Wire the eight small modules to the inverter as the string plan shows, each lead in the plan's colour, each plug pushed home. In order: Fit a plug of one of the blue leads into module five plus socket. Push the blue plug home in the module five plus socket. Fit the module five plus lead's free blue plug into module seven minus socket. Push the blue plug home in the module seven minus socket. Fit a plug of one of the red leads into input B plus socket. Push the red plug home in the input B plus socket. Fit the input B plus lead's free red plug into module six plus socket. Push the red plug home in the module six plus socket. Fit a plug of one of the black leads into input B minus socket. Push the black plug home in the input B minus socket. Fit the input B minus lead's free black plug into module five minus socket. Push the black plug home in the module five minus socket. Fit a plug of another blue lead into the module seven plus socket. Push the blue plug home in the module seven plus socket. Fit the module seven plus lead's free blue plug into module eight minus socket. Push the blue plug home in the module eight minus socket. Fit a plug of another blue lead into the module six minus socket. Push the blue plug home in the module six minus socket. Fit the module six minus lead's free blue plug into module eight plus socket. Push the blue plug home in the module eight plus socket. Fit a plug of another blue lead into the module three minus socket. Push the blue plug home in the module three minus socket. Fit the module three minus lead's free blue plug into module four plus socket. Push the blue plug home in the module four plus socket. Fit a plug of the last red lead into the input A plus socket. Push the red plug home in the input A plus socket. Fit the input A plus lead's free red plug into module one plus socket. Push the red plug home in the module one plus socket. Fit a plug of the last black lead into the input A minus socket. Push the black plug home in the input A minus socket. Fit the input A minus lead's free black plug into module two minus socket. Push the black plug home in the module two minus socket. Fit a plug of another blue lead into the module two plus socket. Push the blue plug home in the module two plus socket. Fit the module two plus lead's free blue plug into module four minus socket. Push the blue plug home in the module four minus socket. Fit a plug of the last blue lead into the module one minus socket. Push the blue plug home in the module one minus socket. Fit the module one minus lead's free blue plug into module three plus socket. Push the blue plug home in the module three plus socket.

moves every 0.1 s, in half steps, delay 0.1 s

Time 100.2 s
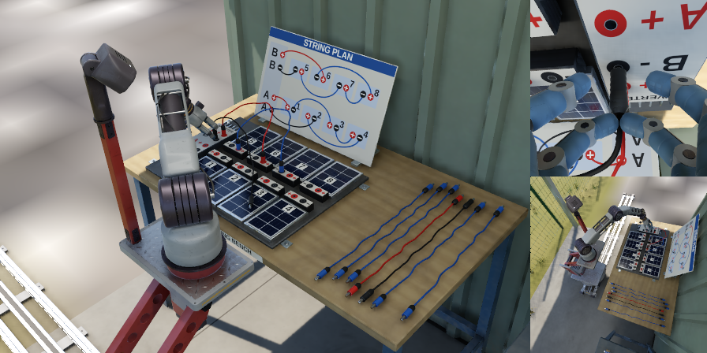C534 R431788747543582537436500576043t518471647i518530647m482508643r482492642e420685646

hold
hold
R500508500
R500516500
R502524501
R503532499
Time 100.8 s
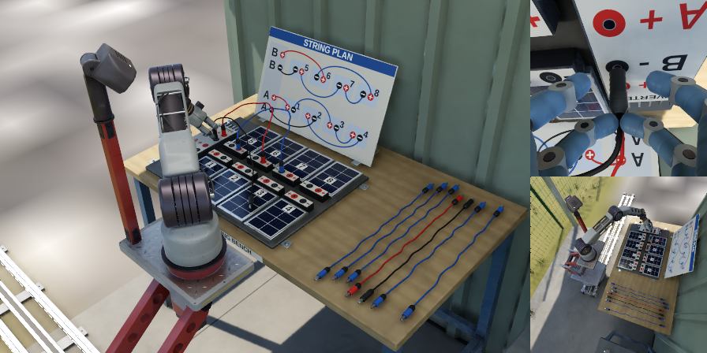C534 R431789747544582538435499576043t518471647i518530647m482508642r482492642e420686646

R503536497
R503540497
R504540495
R503532497496500500500
R500514496
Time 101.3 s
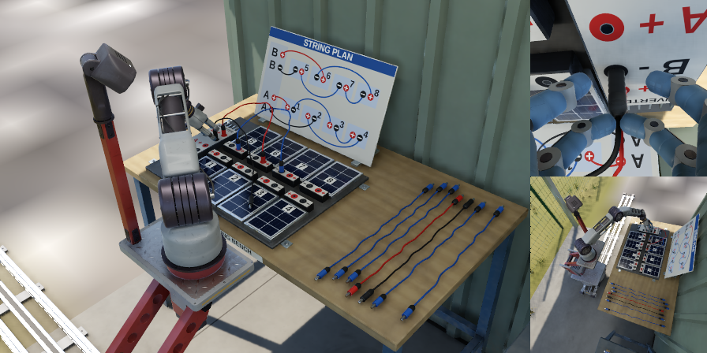C534 R432791748544581538436499577043t518471647i518530647m482509642r482490642e420688646

R499498493
R498496495
R499498497r500518491
hold
hold
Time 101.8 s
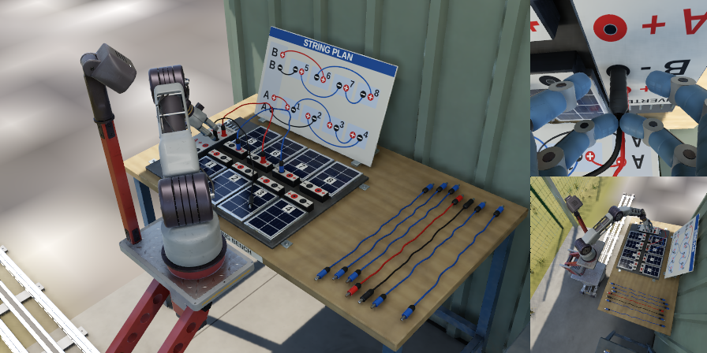C534 R431790747544582537436500576043t518471647i518530647m482508642r482492642e420687646

Rm500511500r500489500
Rm500509498r500491498
Rm500509498r500491498
Rm500514502r500487503
Rm500509505r500492505
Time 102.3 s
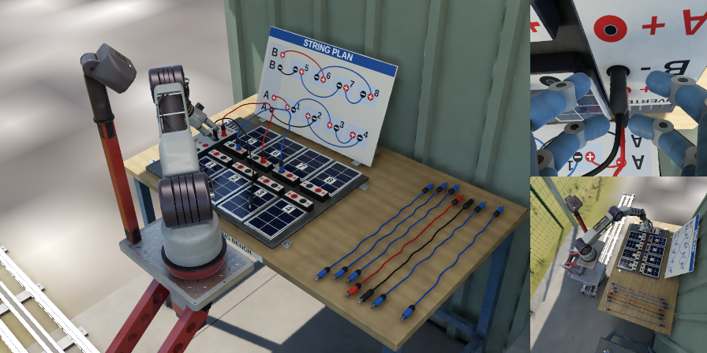C534 R431790747544582537436500576043t518471647i518530647m482516640r482483640e420687646

Rm500504504r500496504
Rm500500504r500499503
Rm500499502r500501502
hold
hold
hold
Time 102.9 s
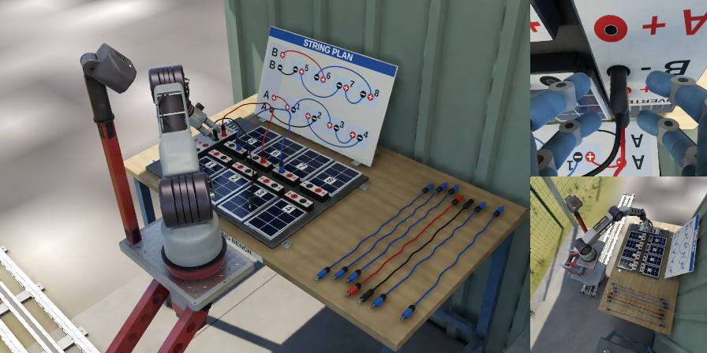C534 R431790747544582537436500576043t518471647i518530647m482523647r482477647e420687646

R487482488
R474464474498498499500
R463448459493492497500
R462448446485486494500
R463444427472474489500
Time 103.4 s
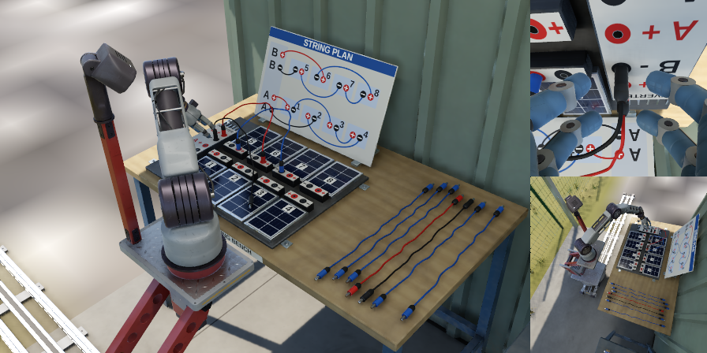C534 R426783741544582536433504574043t518471647i518530647m482523647r482477647e418679643

R464442414461464484500
R465442406457458484500
R468442405454458486500
R478444400453458487500
R492446397451458489500
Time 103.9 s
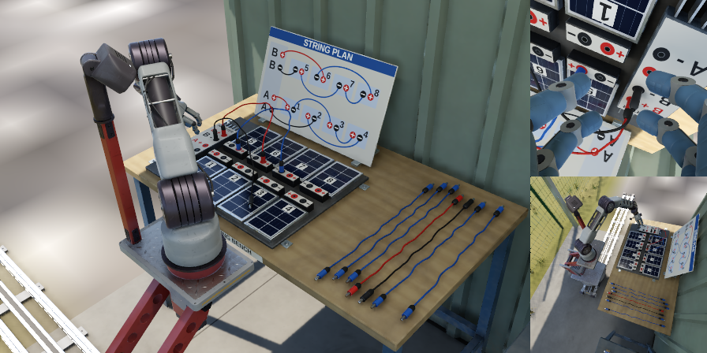C534 R417768718545587522415533542043t518471647i518530647m482523647r482477647e413660632

R517452395449460492500
R542460396446464495500
R572470404444468501500
R589480413444472505500
R603488421444476510500
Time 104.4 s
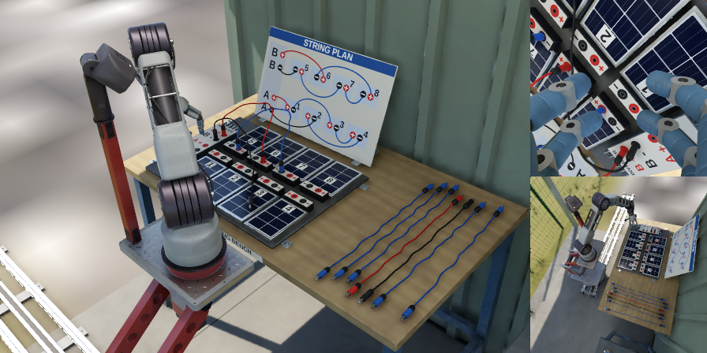C534 R427757692544590498410544494043t518471647i518530647m482523647r482477647e418645621

R606490425446480515500
R607492429450482523500
R603494432453484526500
R591496440461486527500
R576496451470490527500
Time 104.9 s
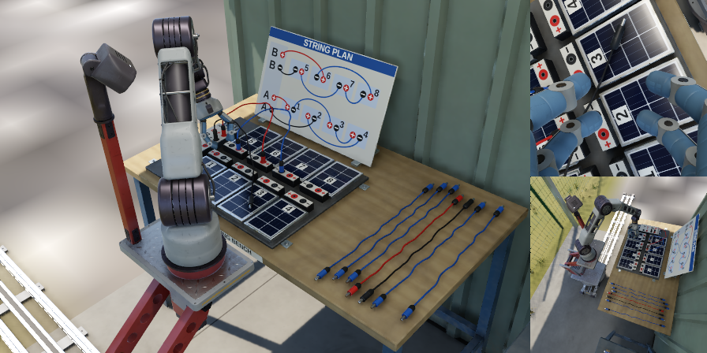C534 R453755672532589466409518463043t518471647i518530647m482523647r482477647e435641619

R556498464479494520500
R538500476486496514500
R518500488
hold
hold
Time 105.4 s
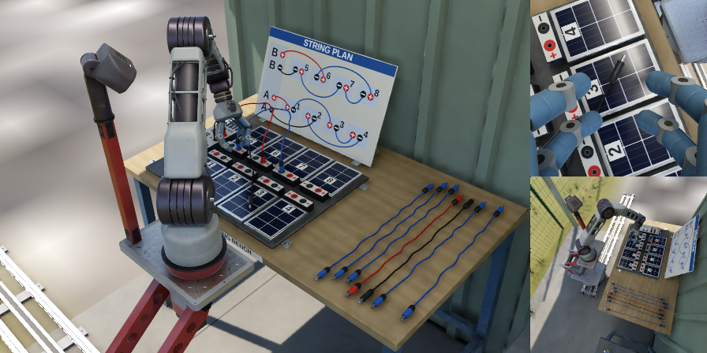C534 R463755665521587455409500458043t518471647i518530647m482523647r482477647e445641619

R500500500500500500500
R500504500498502499500
R506520502492508499500
R512542503484518498500
R520570504474530496500
R524588504468536493500
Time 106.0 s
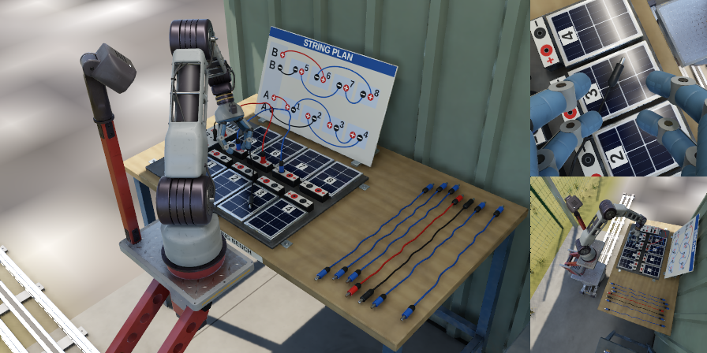C534 R464759665519584449407499463043t518471647i518530647m482523647r482477647e447645624

R528600505465540495500
R527598502468538493500
R526588504473534493500
R520572504478526495500
R516552502484518496500
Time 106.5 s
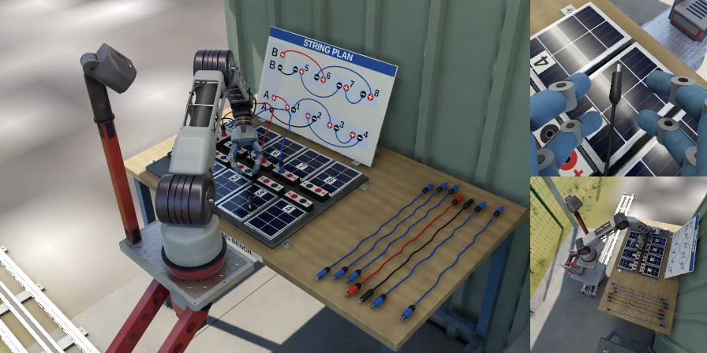C534 R470781665502565424400498495043t518471647i518530647m482523647r482477647e457677643

R511536500490512498500
R504516500496506498500
R502506501
hold
R500500500500500500500
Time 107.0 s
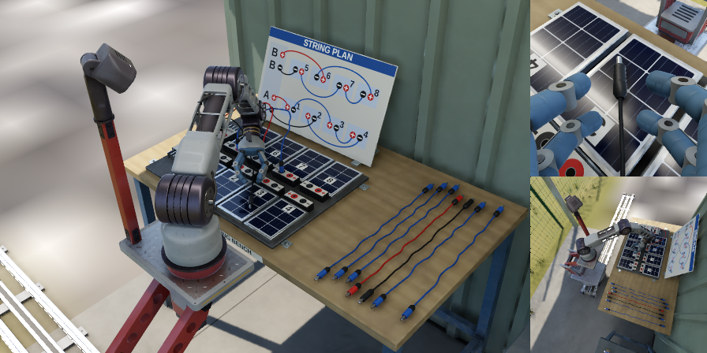C534 R472789666496559419400500505043t518471647i518530647m482523647r482477647e461689647

R499502497
R499518487
R498536473498498499500
R497540460497496501500
R497534455
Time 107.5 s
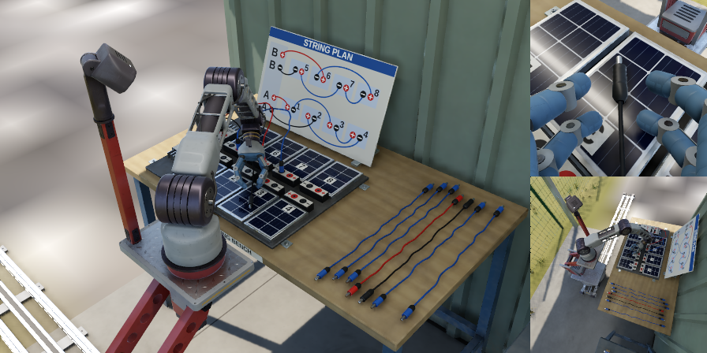C534 R472794662496558419400500505043t518471647i518530647m482523647r482477647e461690647

R497520460
R498510467
R499502480
hold
hold
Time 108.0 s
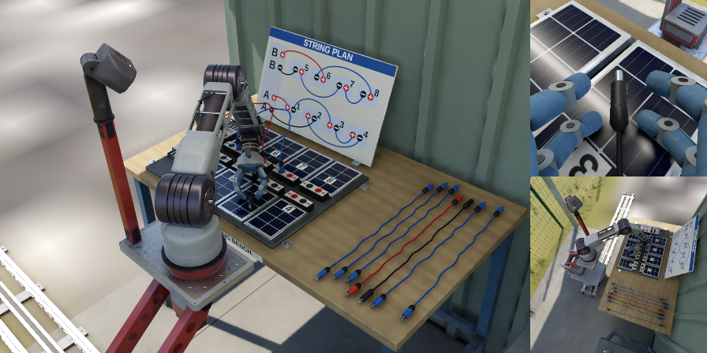C534 R472798654497558419400500504043t518471647i518530647m482523647r482477647e461688646

hold
Rm500487499r500515498
Rm500480493r500520493
Rm500480493r500520493
Rm500481491r500519491
Rm500481491r500519491
hold
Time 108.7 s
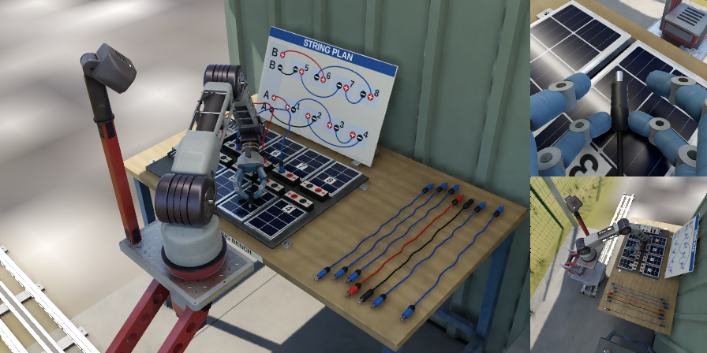C534 R472798654497558419400500504043t518471647i518530647m482515645r482486645e461688646

hold
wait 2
R498476506502500496500
R495452513504500491500
R486442529512498477500
R480452544520498463500
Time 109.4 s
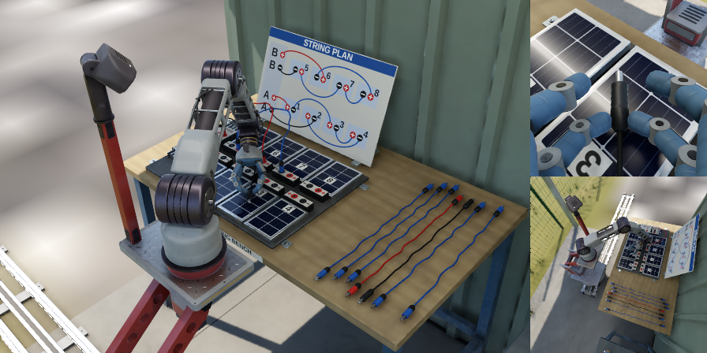C534 R471792656499560420400504504043t518471647i518530647m482515645r482487645e460684645

R473454556528500453500
R474456563533504451500
R472456564537506452500
R473458567542508455500
R472460569546510456500
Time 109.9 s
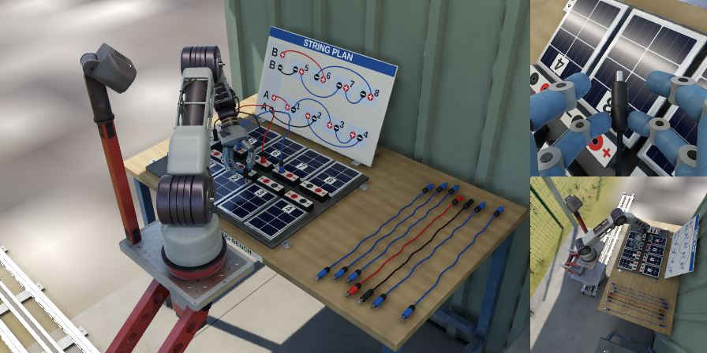C534 R465781671525574438410542513043t518471647i518530647m482515645r482486645e447670641

R473462571546514461500
R474468576549516464500
R475474578552516467500
R470480583554518472500
R471488587555520477500
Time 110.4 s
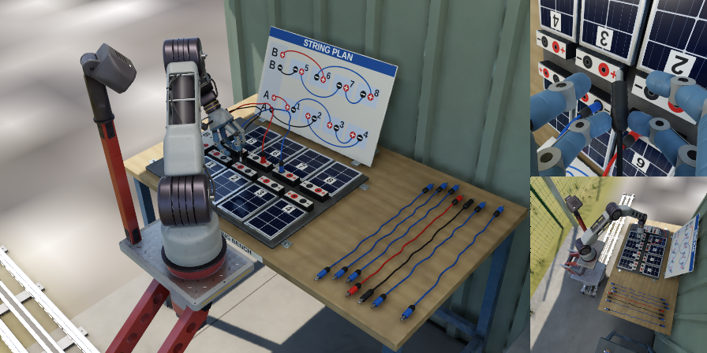C534 R459772691545583467431556546043t518471647i518530647m482515645r482487645e436662637

R469496591556522480500
R470506594556522484500
R469514597558522489500
R471520598559524494500
R470526594557524497500
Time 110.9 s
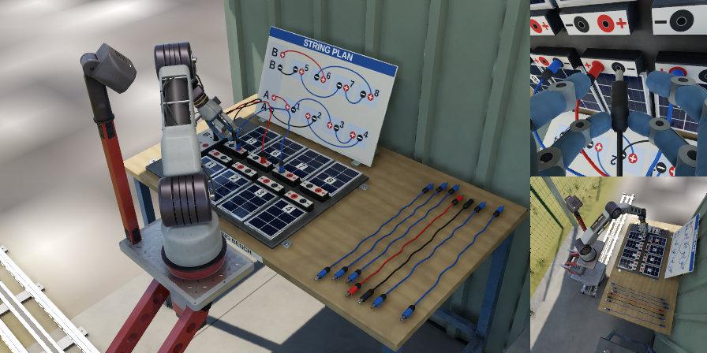C534 R451773716554584499451533581043t518471647i518530647m482515645r482487645e429666639

R475530589552522500500
R481538572540516501500
R489546554529510503500
R499546530514506502500
R504538512
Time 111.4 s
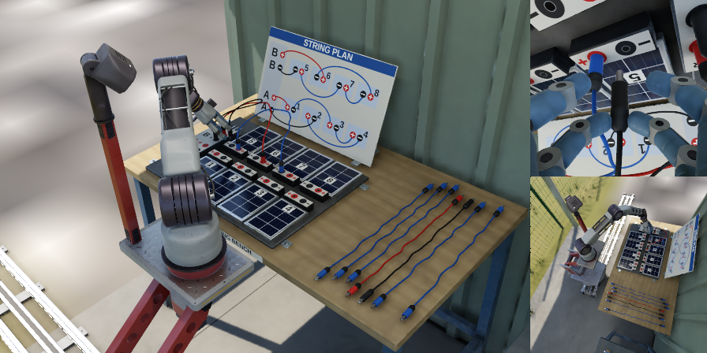C534 R446782735555581520465501594043t518471647i518530647m482515645r482486645e425678644

R506522502
hold
hold
hold
R497510501
R494518500
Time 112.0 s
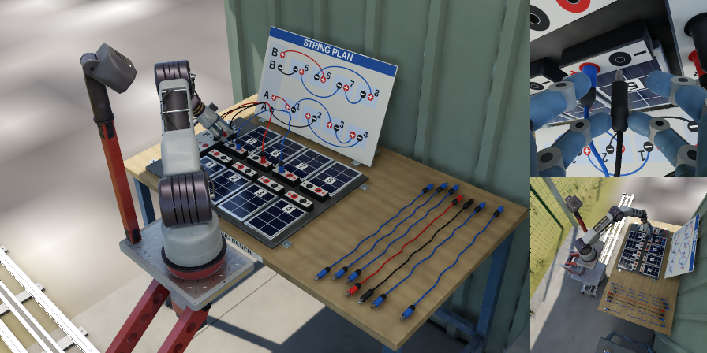C534 R447786736555581520466500594043t518471647i518530647m482515645r482486645e425683646

R496518500
R498510499
R500508500
R500508500
R500508500
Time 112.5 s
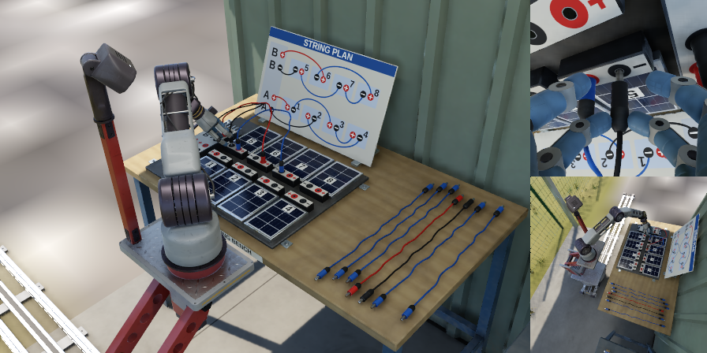C534 R446790736555581520466500594043t518471647i518530647m482515645r482486645e424685646

R500506500
R500504500
hold
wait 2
R500508500
R502512501
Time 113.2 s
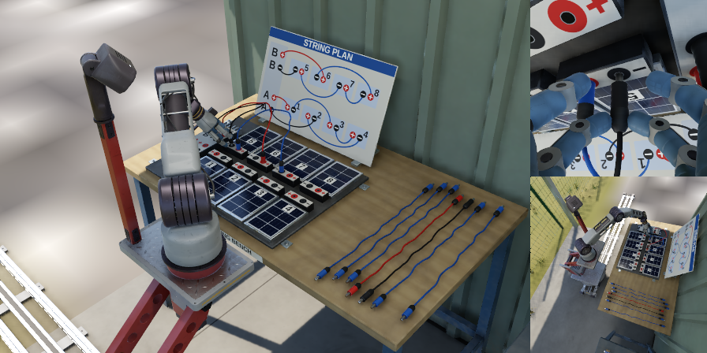C534 R446791736556581520466500594043t518471647i518530647m482514645r482487645e424686647

R502516501
R503518499
hold
hold
R500508500
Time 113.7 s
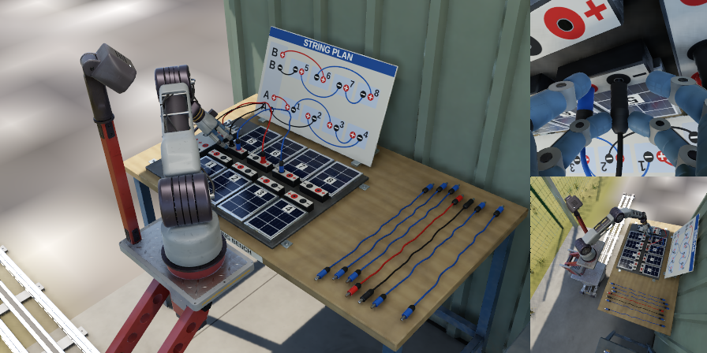C534 R446792736556581520466500594043t518471647i518530647m482515644r482487644e424687647

hold
hold
Rm500510500r500491500
Rm500511499r500490499
Rm500510498r500491498
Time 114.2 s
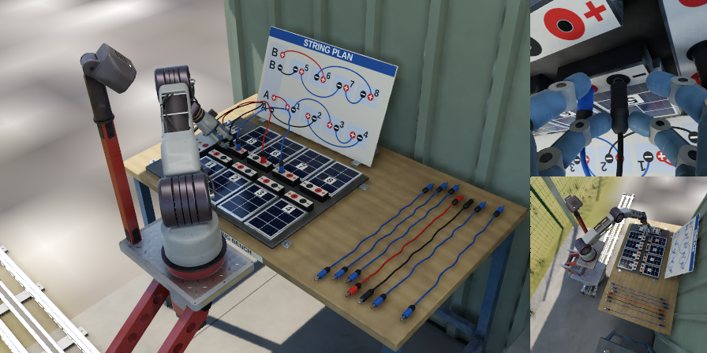C534 R446793736556581520466500594043t518471647i518530647m482515644r482486644e424687647

Rm500509500r500489500
Rm500502502r500496502
Rm500499503r500499503
Rm500497503r500502503
hold
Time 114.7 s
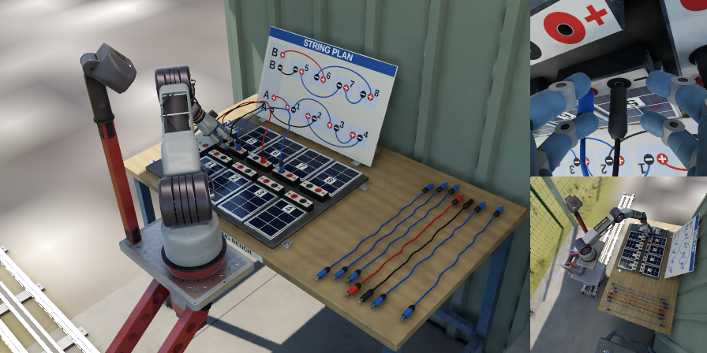C534 R446794736555581520466500594043t518471647i518530647m482526645r482475645e424688647

Rm500498501
hold
Rr500501500
hold
R502498501
R506480500499500502500
R511462500498500504500
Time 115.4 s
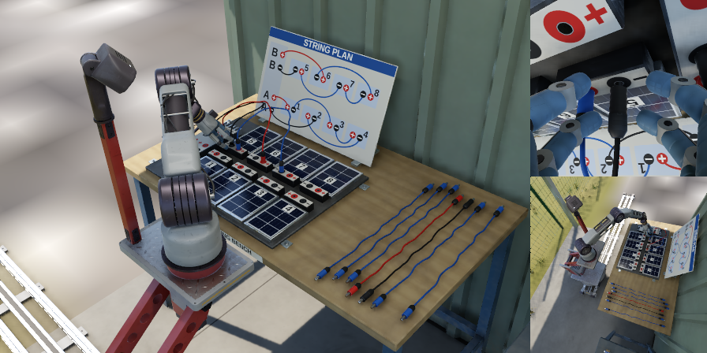C534 R447793736555581520466501594043t518471647i518530647m482523647r482477646e424688647

R509468499
R504488500
hold
hold
R498502499
R496502500
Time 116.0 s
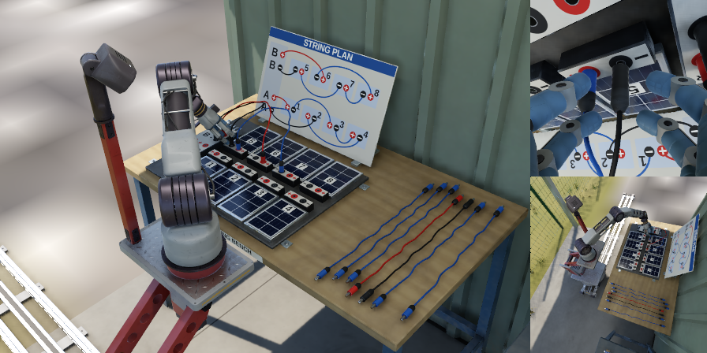C534 R448788736554582519466501594043t518471647i518530647m482523647r482477646e426684646

hold
hold
hold
Rm500486499r500514498
Rm500480493r500520493
Rm500480493r500520493
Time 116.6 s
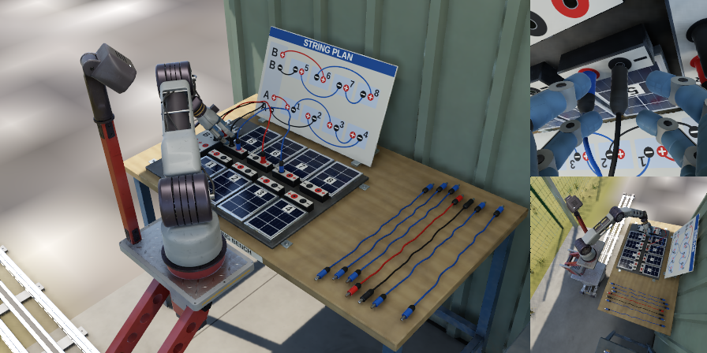C534 R447788736554582519466501594043t518471647i518530647m482521647r482479646e425684646

Rm500481491r500519491
Rm500482490r500518490
R500498500
Rm500482490r500518490
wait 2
R497508501
R497516501
R497524501r500518490
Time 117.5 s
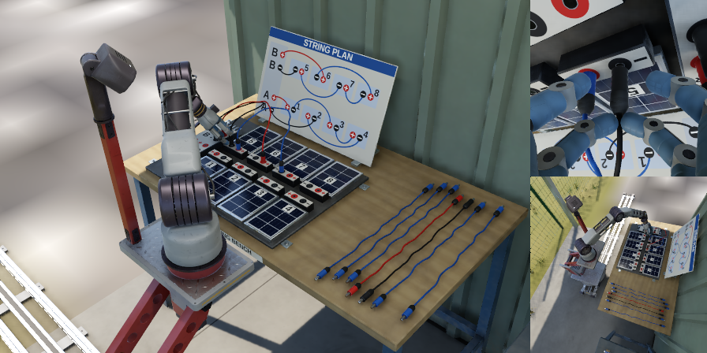C534 R447789736554582519466500594043t518471647i518530647m482509643r482492642e425684646

R500532500
R501538498499500502500m500481490
R502540496
R501534498
R502530496
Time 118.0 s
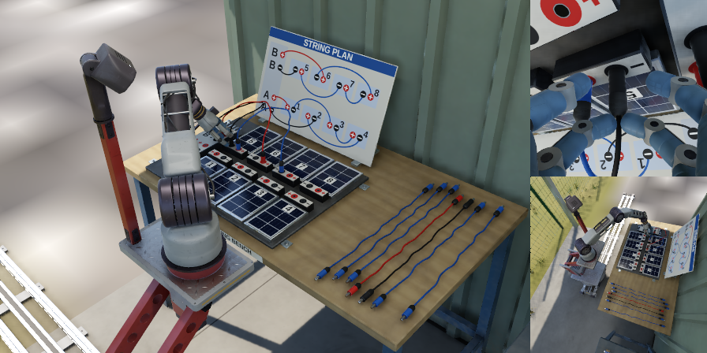C534 R447791737555581521466499594043t518471647i518530647m482509642r482490641e425686647

R500516496
R498502495
R498498495
R499500497
Rm500481490
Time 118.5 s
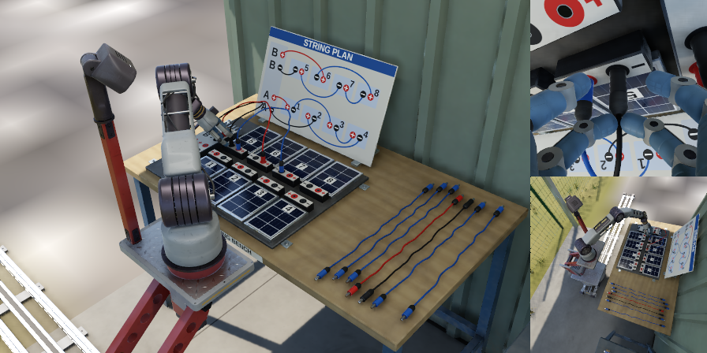C534 R447790737554582520466500594043t518471647i518530647m482509642r482491642e425685647

hold
Rm500501499r500498500
Rm500509498r500490499
Rr500491498
Rm500512500r500487501
Rm500510504r500490504
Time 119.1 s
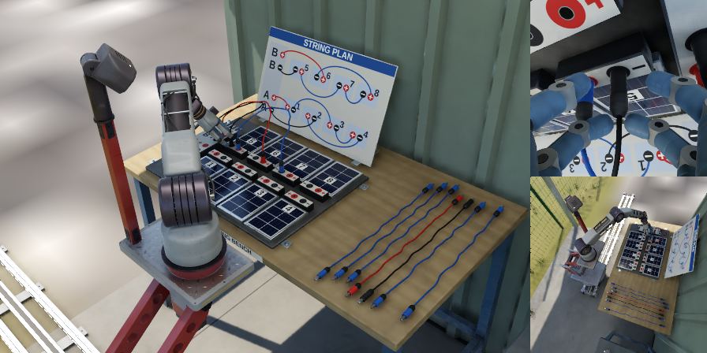C534 R447790736554582520466500594043t518471647i518530647m482514641r482486641e425685647

Rm500505504r500495504
Rm500502504r500498504
hold
Rm500500502
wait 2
R483482493
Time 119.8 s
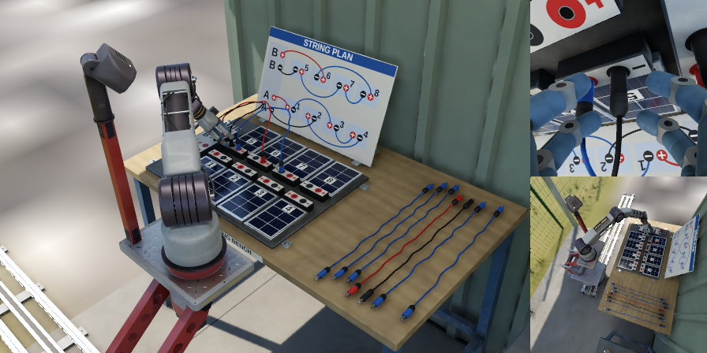C534 R447790736554582520466500594043t518471647i518530647m482523647r482477646e425685647

R467462485500498500500
R456448469496494498500
R457448452488490497500
R455446425478484495500
R457444405470478494500
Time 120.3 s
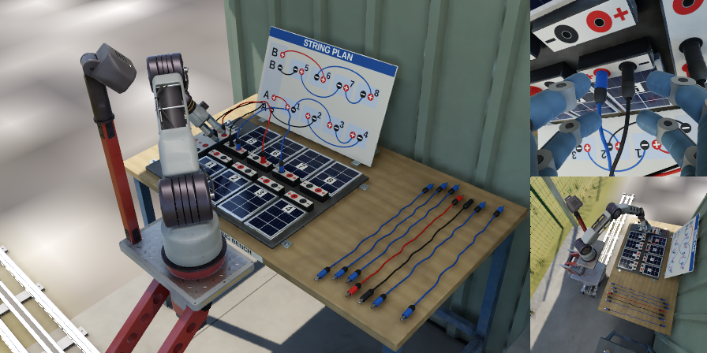C534 R438780729554582519461505592043t518471647i518530647m482523647r482477646e421675642

R459444395465472495500
R460444391463470496500
R471448387463472496500
R485454384461474495500
R509466383461478495500
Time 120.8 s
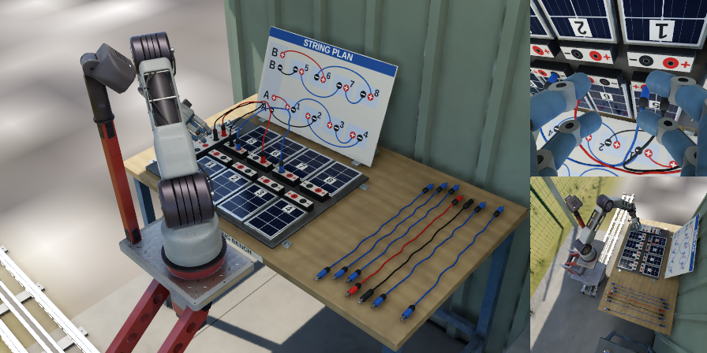C534 R429766701555583508441532574043t518471647i518530647m482523647r482477646e416654628

R532480384458484496500
R557496392456490497500
R577508402455494499500
R589518409456498502500
R592520412457502504500
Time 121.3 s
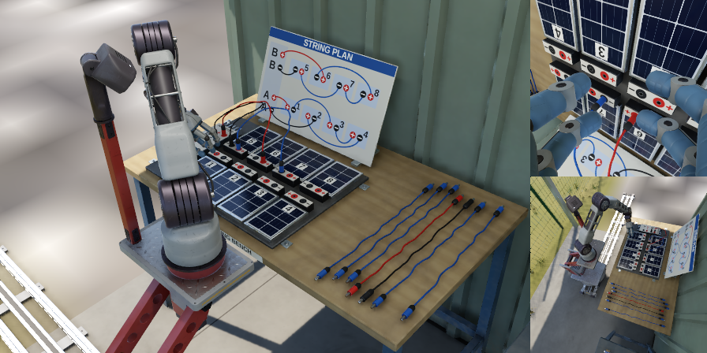C534 R441763673557581485434556550043t518471647i518530647m482523647r482477646e421643620

R592520417458506507500
R594518417459506509500
R594518417461508512500
R594520417462510515500
R595522420465514518500
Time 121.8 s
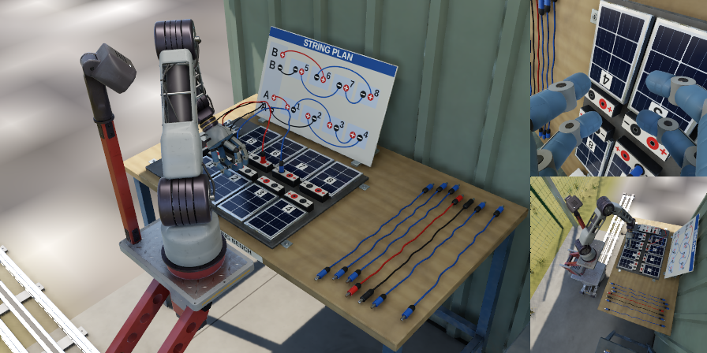C534 R465768650548575454430564531043t518471647i518530647m482523647r482477646e435644623

R595520420468518521500
R596518418470520525500
R596520418472522525500
R596520418478524528500
R596522418482526529500
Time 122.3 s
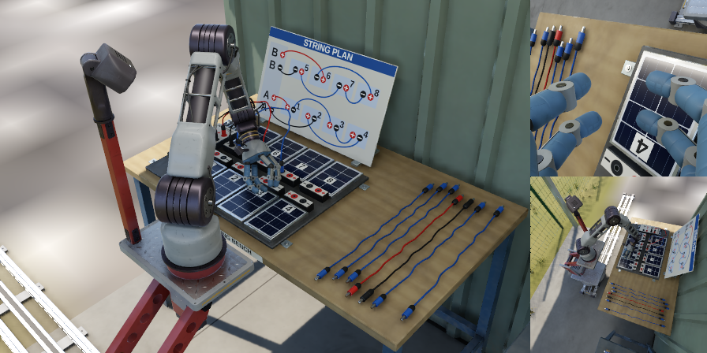C534 R489773629523566429422556527043t518471647i518530647m482523647r482477646e459649625

R599520417488528530500
R599522415492530531500
R600520413496530531500
R600522413501530530500
R598522413506530528500
